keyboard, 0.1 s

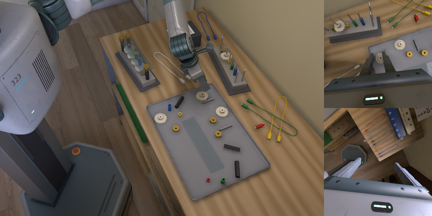R -312 562 38, 0 100 0, -26 0 -97, 128. L 159 933 811, 41 90 10, 24 0 -97, 32. Base. Camera 1789, -2 80 59, 100 2 0

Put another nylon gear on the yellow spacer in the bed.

L> f1
